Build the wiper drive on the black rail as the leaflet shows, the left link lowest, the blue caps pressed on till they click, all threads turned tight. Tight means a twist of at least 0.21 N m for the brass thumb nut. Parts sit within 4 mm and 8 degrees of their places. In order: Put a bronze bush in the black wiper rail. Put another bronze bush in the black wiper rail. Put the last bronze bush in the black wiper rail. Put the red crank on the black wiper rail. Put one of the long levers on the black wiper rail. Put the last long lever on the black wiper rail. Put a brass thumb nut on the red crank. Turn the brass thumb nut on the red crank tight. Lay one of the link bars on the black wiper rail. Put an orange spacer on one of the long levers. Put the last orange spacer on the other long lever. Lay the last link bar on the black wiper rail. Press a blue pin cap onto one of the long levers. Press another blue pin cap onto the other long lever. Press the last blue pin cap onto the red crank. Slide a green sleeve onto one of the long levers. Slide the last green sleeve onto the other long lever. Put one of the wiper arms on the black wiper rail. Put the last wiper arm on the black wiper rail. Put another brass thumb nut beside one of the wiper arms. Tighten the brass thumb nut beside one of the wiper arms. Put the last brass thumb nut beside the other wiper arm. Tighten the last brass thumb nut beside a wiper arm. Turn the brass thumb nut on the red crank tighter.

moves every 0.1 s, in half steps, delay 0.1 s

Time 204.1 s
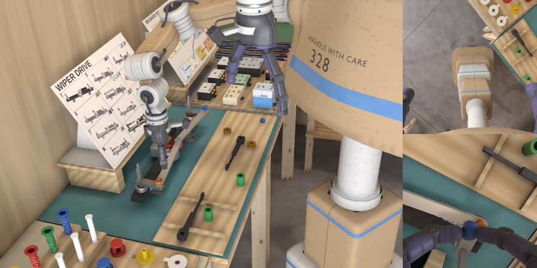C532 R460695520501600500510500401013t500484630i500513630e479604564 L519595436500600500446500584126t500575646i500426647e581525424

R492506490
hold
R504496498500500502500
hold
hold
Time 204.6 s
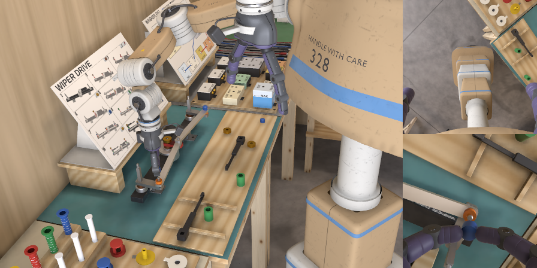C532 R456696517501600500509500400013t500484630i500513630e478605559 L519595436500600500446500584126t500575646i500426647e581525424

R504506500502500502500
R504514500504500504500
R504520500504500504500
R502522500504500504500
R502520500
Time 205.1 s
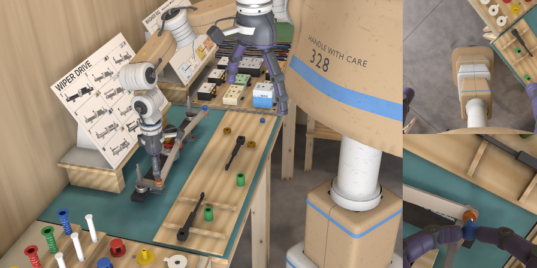C532 R456699517499600502509502400013t500484630i500513630e479606558 L519595436500600500446500584126t500575646i500426647e581525424

R502514498
R504510500
R504508500
R502504500
hold
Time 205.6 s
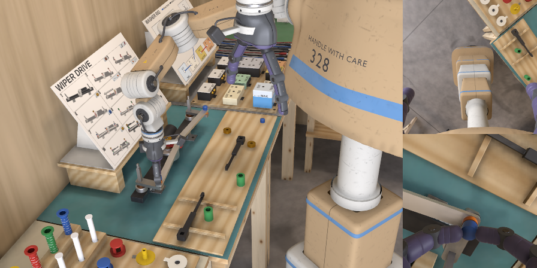C532 R456704517498600503509503400013t500484629i500513630e479609556 L519595436500600500446500584126t500575646i500426647e581525424

R502498500
hold
Rt500508495i500487493
Rt500514491i500480487
R502500500t500516489i500476483
